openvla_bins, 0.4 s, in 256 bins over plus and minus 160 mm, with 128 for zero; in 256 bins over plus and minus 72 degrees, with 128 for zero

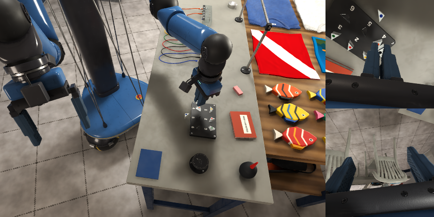R -217 45 429, 20 87 46, 92 -32 20, 94. L 129 -28 693, -3 55 84, -41 -77 49, 9. Camera 623, 3 -56 -83

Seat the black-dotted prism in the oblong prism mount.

128 128 128 128 128 128 255 128 161 130 127 134 137 1
